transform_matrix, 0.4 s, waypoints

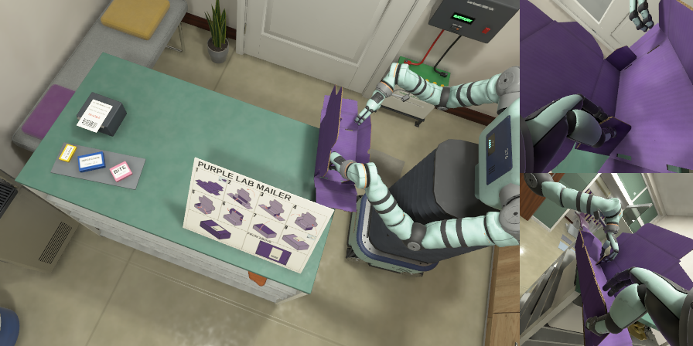R 464 -144 926, 19 32 -93, 50 78 37, 49, tips 13 8 104, 18 70 105, 3 70 105. L 562 83 921, 18 -1 -98, -69 71 -13, 0, tips 13 -36 103, 18 -44 105, 4 -45 104. Base. Camera 771 665 2101, 2 -38 -92, -97 -23 8
right matrix: -0.845 0.498 0.194 0.464 0.535 0.782 0.320 -0.144 0.008 0.374 -0.927 0.926; gripper: 0.049; thumb: 0.013 0.008 0.104; index: 0.018 0.070 0.105; middle: 0.003 0.070 0.105
left matrix: -0.703 -0.688 0.181 0.562 -0.700 0.714 -0.006 0.083 -0.126 -0.131 -0.983 0.921; gripper: 0.000; thumb: 0.013 -0.036 0.103; index: 0.018 -0.044 0.105; middle: 0.004 -0.045 0.104
base: 0.000 0.000 0.000

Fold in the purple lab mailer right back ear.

right matrix: -0.962 0.257 0.094 0.486 0.273 0.891 0.363 -0.133 0.009 0.374 -0.927 0.938; gripper: 0.050; thumb: 0.013 0.009 0.104; middle: 0.003 0.070 0.106
left matrix: -0.706 -0.687 0.169 0.562 -0.698 0.716 -0.002 0.083 -0.120 -0.119 -0.986 0.909; thumb: 0.018 -0.065 0.085; index: 0.015 -0.022 0.092; middle: 0.004 -0.033 0.099
